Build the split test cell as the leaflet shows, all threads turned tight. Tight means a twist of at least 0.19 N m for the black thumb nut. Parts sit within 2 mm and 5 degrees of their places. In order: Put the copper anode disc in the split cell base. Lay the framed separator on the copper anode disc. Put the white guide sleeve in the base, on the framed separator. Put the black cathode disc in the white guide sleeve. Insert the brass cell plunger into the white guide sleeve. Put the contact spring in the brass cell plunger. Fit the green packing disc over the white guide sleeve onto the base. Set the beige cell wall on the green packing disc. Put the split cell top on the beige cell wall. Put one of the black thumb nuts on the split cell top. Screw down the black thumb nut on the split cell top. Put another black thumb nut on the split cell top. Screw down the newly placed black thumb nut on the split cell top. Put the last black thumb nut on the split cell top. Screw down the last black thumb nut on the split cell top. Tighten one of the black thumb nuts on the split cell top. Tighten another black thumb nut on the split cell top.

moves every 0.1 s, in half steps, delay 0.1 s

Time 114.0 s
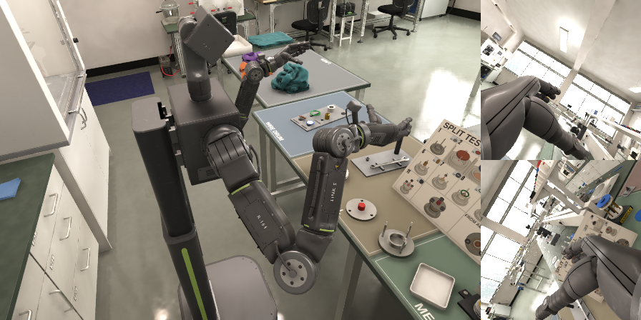C537 R586601424544495589587527458081t513490603i518589604m503590605r489590602l476588586e520655354 L553601549590497457463542417081t513510603i518411604m503411605r489410602l476412586e473681542

hold
hold
hold
B500501497
R498498500 B501502491
B501504481
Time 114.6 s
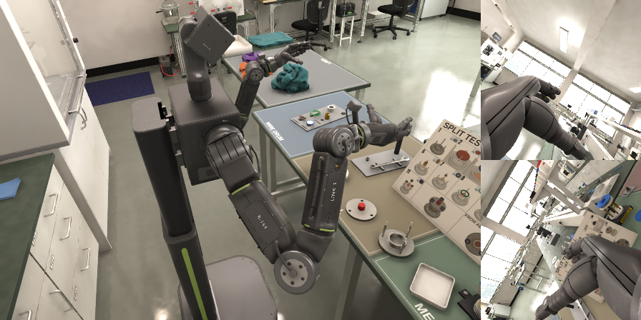C537 R585601423545495589586527458081t513490603i518589604m503590605r489590602l476588586e519655353 L554601548590497457462542418081t513510603i518411604m503411605r489410602l476412586e474681542

B502506471
B503508461
B504510453
B504512445
B504514438
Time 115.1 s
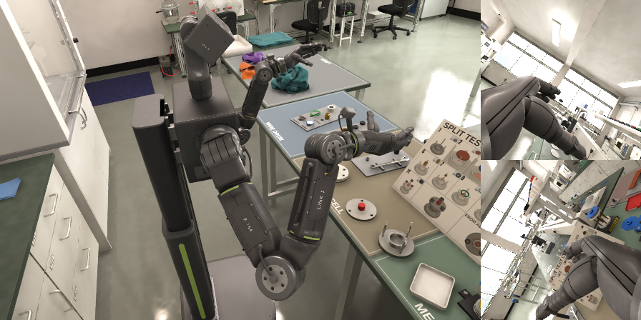C537 R581601410556495583580527447081t513490603i518589604m503590605r489590602l476588586e504655349 L565601539584497446452542423081t513510603i518411604m503411605r489410602l476412586e487681543

B505515431
B506516425
B506516421
B506517418
B506518416
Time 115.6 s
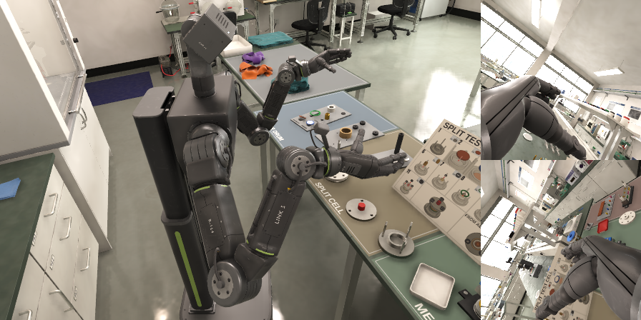C537 R566601387576495565564527428081t513490603i518589604m503590605r489590602l476588586e475655348 L585601515567497426433542438081t513510603i518411604m503411605r489410602l476412586e511681539

B507518415
B507518415
B507518417
B506517419
B506516423
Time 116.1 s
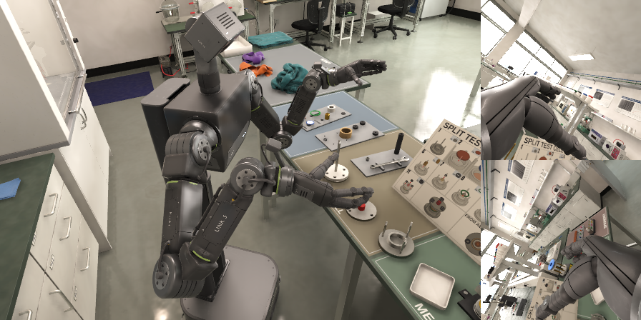C537 R542601365592495540539527412081t513490603i518589604m503590605r489590602l476588586e444655355 L598601482541497409418542461081t513510603i518411604m503411605r489410602l476412586e535681527

B505515427
B505514433
B505513440
B504511448
B503509456
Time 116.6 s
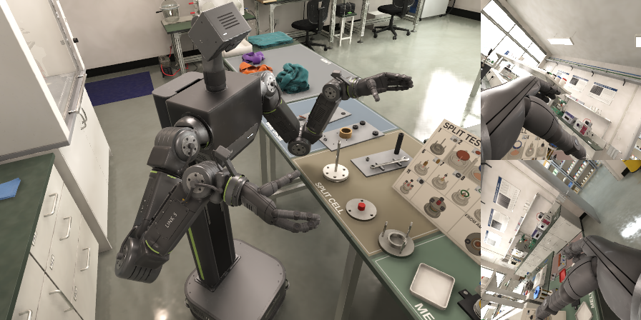C537 R519601354599495516517527405081t513490603i518589604m503590605r489590602l476588586e422655367 L601601454518497402411542482081t513510603i518411604m503411605r489410602l476412586e550681514

B502507465
B502506475
B501504485
hold
hold
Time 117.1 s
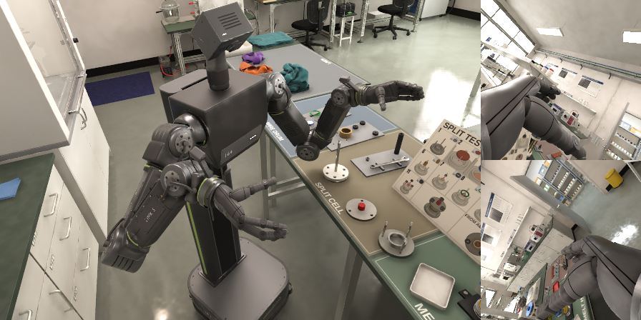C537 R509601351600495506507527404081t513490603i518589604m503590605r489590602l476588586e415655373 L601601442508497400410542491081t513510603i518411604m503411605r489410602l476412586e555681508

hold
hold
hold
hold
hold
Li499500500m500507500r500502500
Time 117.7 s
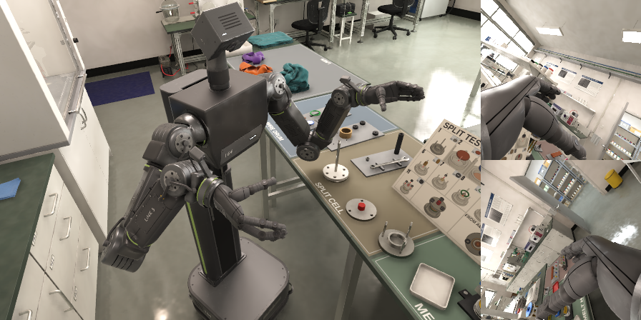C537 R509601351600495506507527404081t513490603i518589604m503590605r489590602l476588586e415655373 L601601442508497400410542491081t513510603i518411604m503411605r489410602l476412586e555681508

Li497500500m500525495r500521501l501508504
Li496500500m501544478r501546487l503534504
Li496500500m502543461r502550465l506552486
Lm501525465r502532455l505543464
Ll503520464
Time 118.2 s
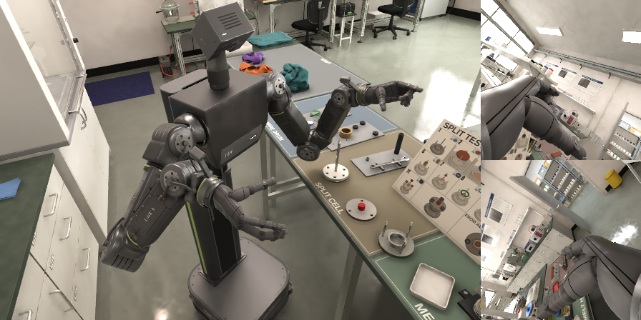C537 R509601351600495506507527404081t513490603i518589604m503590605r489590602l476588586e415655373 L601601442508497400410542491061t513510603i513411604m505462570r491466570l482465573e555681508

Lm500501493
Lr500500496
L499502504t500497501i500507501m500500499l500499496
L503514509504494501500t500492501i500513495
L508534515508488501500t500490497i500515489
